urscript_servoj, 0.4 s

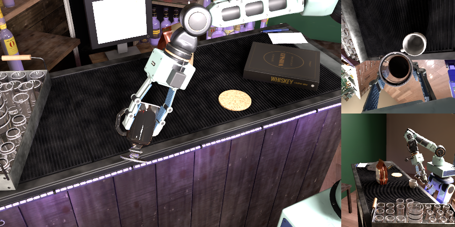R joints -148 -63 -92 106 -47 52 -114, 436 333 100, -8 54 -84, -4 -84 -53, 65. Torso joints 432. Camera -202 554 687, 70 -33 -64, -43 -90 -1
servoj([-2.5894, -1.1054, -1.6045, 1.8576, -0.8251, 0.9111, -1.9836])
rq_move(135)
set_torso([0.432])

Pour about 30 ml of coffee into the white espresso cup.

servoj([-2.5783, -1.1381, -1.5979, 1.8485, -0.8085, 0.9182, -2.0038])
rq_move(153)
